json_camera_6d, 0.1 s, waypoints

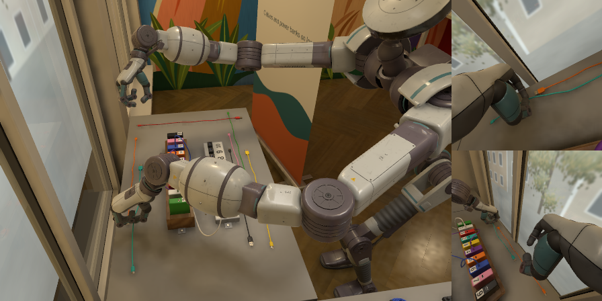R -320 -167 1277, 23 91 33, -72 39 -58, 10, tips 24 36 133, 26 80 135, 9 55 92. L -290 229 1087, 0 79 61, 97 -14 19, 0, tips 24 -49 134, 28 -65 136, 9 -54 87. Base. Camera 880, 0 -79 -61
{"right": {"position": [-0.320, -0.167, 1.277], "rotation": [0.658, 0.103, -0.746, -0.716, 0.392, -0.578], "gripper": 0.010, "thumb": [0.024, 0.036, 0.133], "index": [0.026, 0.080, 0.135], "middle": [0.009, 0.055, 0.092]}, "left": {"position": [-0.290, 0.229, 1.087], "rotation": [-0.239, -0.596, 0.766, 0.971, -0.144, 0.191], "gripper": 0.000, "thumb": [0.024, -0.049, 0.134], "index": [0.028, -0.065, 0.136], "middle": [0.009, -0.054, 0.087]}, "base": [0.000, 0.000, 0.000]}

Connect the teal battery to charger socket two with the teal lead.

{"right": {"position": [-0.320, -0.168, 1.277], "rotation": [0.656, 0.104, -0.748, -0.718, 0.391, -0.576], "gripper": 0.011, "thumb": [0.024, 0.036, 0.133], "index": [0.026, 0.080, 0.135], "middle": [0.009, 0.054, 0.092]}, "left": {"position": [-0.295, 0.182, 1.081], "rotation": [-0.240, -0.595, 0.767, 0.971, -0.146, 0.191], "gripper": 0.000, "thumb": [0.025, -0.060, 0.128], "index": [0.030, -0.055, 0.130], "middle": [0.009, -0.054, 0.083]}, "base": [0.000, 0.000, 0.000]}
